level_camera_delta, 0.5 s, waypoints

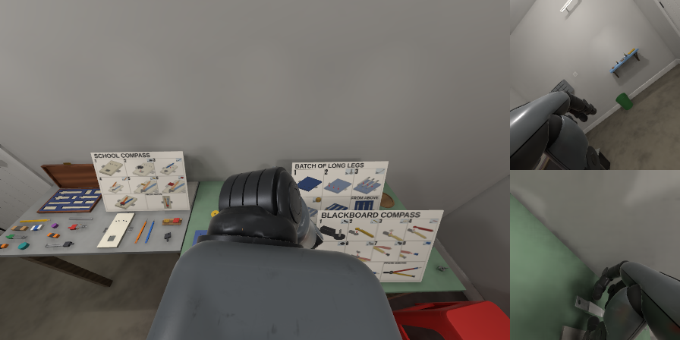R 206 751 607, 44 88 -17, 36 -1 93, 12, tips 18 26 108, 26 66 109, 6 44 75, -13 40 67. L -480 523 -424, -41 91 -12, 90 42 11, 96, tips 17 13 122, 29 -106 123, 6 -107 125, -18 -107 121. Base. Head -85 45. Camera 762, 0 71 71, 100 0 0

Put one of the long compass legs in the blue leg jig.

R500505500500500500497t500503500i500497500m500500500r500500499 L500500500t500500500i500500500m500500500 B500500500
